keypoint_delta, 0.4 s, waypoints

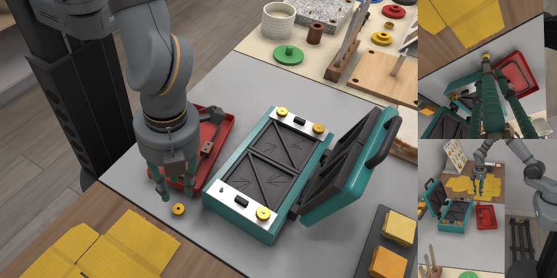R -61 546 335, 0 100 0, -96 0 30, 36. Base. Camera 647, 1 77 64, 100 -1 0

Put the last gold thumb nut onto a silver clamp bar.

R499554500498500535499499466
